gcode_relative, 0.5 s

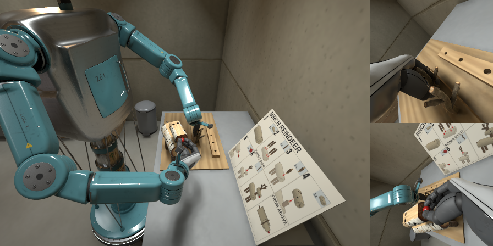R 439 -91 1013, -52 85 0, 74 45 -50, 9, tips 15 34 123, 24 57 124, 7 59 125. L 446 174 849, -4 3 -100, 4 -100 -3, 5, tips 15 -34 125, 24 -53 126, 6 -54 126. Base. Camera 550 -574 1460, -17 79 -59, 97 22 1

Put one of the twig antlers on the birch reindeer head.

T1 G91 G1 X0.0 Y0.0 Z0.0 A0.0 B0.0 C0.0 S0.0
T1 M100 (thumb) 1.3 -0.1 -0.9
T2 G91 G1 X0.0 Y-0.1 Z14.5 A0.0 B0.0 C-0.3 S0.0
T2 M100 (thumb) 0.3 -1.2 -0.5
T2 M100 (index) -0.2 1.1 -0.6
T2 M100 (middle) 0.1 1.1 -0.7
